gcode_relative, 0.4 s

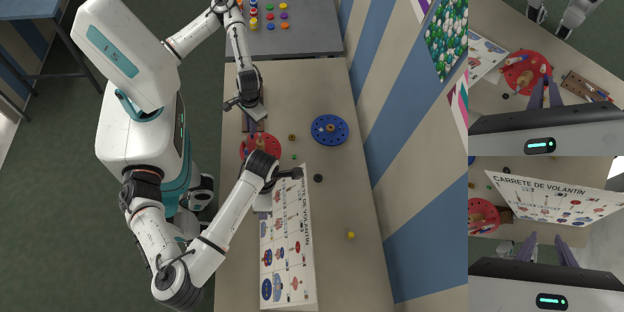R 379 -249 315, 0 0 -100, -8 -100 0, 48. L 364 99 203, 0 0 -100, -57 82 0, 13. Base. Camera 358 -588 1226, -5 49 -87, 100 -4 -8

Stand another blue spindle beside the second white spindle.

T2 G91 G1 X-0.2 Y0.0 Z-7.6 A0.0 B0.0 C0.0 S7.7
